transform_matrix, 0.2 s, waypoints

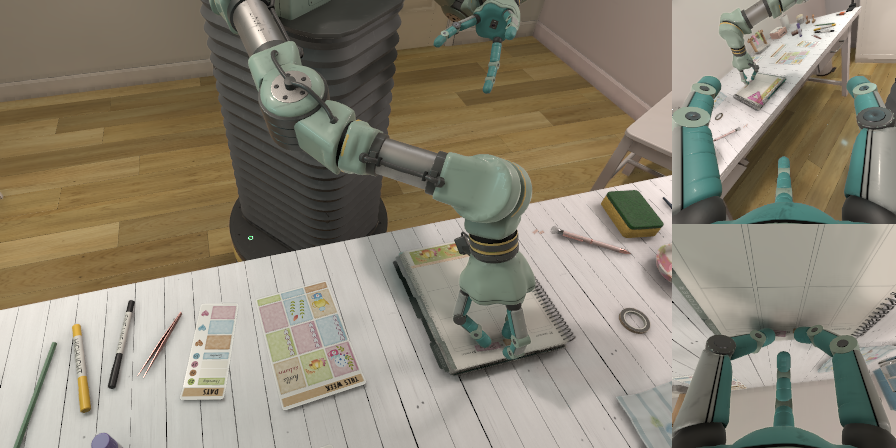R 721 -393 43, 39 -15 -91, 85 43 30, 27, tips 0 -20 145, 19 11 146, -19 11 146. L 428 51 201, 16 -94 -29, -97 -20 12, 142, tips 0 82 147, 71 -41 147, -71 -41 147. Camera 721 -786 632, -41 53 -74, 79 62 1
right matrix: -0.351 0.850 0.394 0.721 0.888 0.435 -0.147 -0.393 -0.296 0.298 -0.907 0.043; gripper: 0.027; thumb: 0.000 -0.020 0.145; index: 0.019 0.011 0.146; middle: -0.019 0.011 0.146
left matrix: 0.170 -0.973 0.159 0.428 -0.261 -0.200 -0.944 0.051 0.950 0.119 -0.288 0.201; gripper: 0.142; thumb: 0.000 0.082 0.147; index: 0.071 -0.041 0.147; middle: -0.071 -0.041 0.147

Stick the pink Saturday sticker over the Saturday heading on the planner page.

right matrix: -0.353 0.852 0.387 0.724 0.888 0.435 -0.149 -0.391 -0.295 0.291 -0.910 0.042; gripper: 0.035; thumb: 0.000 -0.031 0.147; index: 0.020 0.011 0.147; middle: -0.020 0.011 0.146
left matrix: 0.169 -0.973 0.159 0.428 -0.261 -0.200 -0.944 0.051 0.950 0.118 -0.288 0.200
